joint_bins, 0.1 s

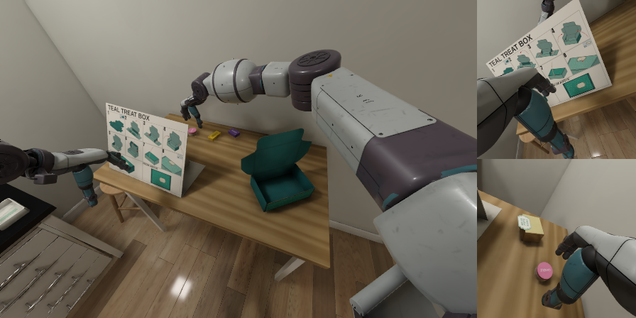R joints 118 25 -110 59 91 -36 13, 1004 -112 99, 5 -1 -100, 90 43 4, 93, tips 22 2 153, 30 114 155, 6 115 154. L joints 65 55 -33 121 63 -77 12, 659 229 157, 0 1 -100, -82 57 1, 119, tips 21 14 152, 29 -128 154, 6 -131 154. Torso joints 449. Base. Head -24 46. Camera 207 -32 586, 63 -28 -72, -40 -91 0

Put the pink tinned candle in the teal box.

128 128 128 128 128 128 127 199 128 128 128 128 128 128 128 128 128 128 128 128 128 128 128 128 255 128 128 128 128 128 128 128 128 128 128 128 128 128 128 128
